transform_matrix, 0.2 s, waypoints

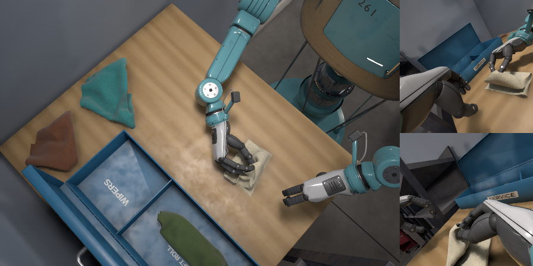R 496 -3 904, -21 92 -33, 97 22 0, 0, tips 16 37 124, 22 52 125, 4 52 126. L 473 122 948, 20 -22 -96, -91 33 -26, 36, tips 15 -21 124, 21 -73 125, 4 -73 125. Base. Camera 716 22 1773, -21 -20 -96, -70 72 1
right matrix: -0.076 0.975 -0.210 0.496 0.318 0.224 0.921 -0.003 0.945 0.003 -0.327 0.904; gripper: 0.000; thumb: 0.016 0.037 0.124; index: 0.022 0.052 0.125; middle: 0.004 0.052 0.126
left matrix: -0.369 -0.908 0.196 0.473 -0.920 0.327 -0.216 0.122 0.132 -0.260 -0.956 0.948; gripper: 0.036; thumb: 0.015 -0.021 0.124; index: 0.021 -0.073 0.125; middle: 0.004 -0.073 0.125
base: 0.000 0.000 0.000

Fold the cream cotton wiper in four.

right matrix: -0.080 0.975 -0.207 0.496 0.328 0.222 0.918 -0.006 0.941 0.005 -0.338 0.906; thumb: 0.017 0.054 0.119; index: 0.020 0.043 0.121; middle: 0.004 0.047 0.123
left matrix: -0.374 -0.905 0.200 0.473 -0.918 0.331 -0.218 0.125 0.131 -0.266 -0.955 0.950; gripper: 0.037
